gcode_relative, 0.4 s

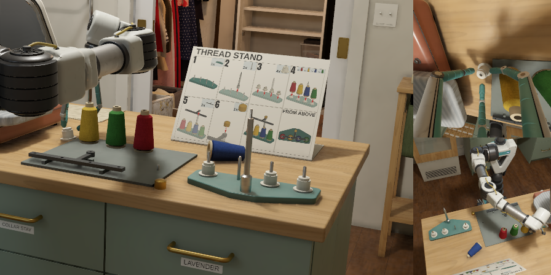R 646 51 948, -21 22 -95, -54 -84 -8, 43, tips 0 -28 199, 24 14 199, -24 14 199. Base. Camera -1027 -906 1414, 92 30 -25, 32 -94 6

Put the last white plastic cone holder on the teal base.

G91 G1 X-1.5 Y1.0 Z-8.2 A0.0 B0.0 C0.0 S32.5
M100 (thumb) 0.0 2.2 -0.5
M100 (index) -3.2 -2.1 -1.0
M100 (middle) 2.5 -1.9 -1.0
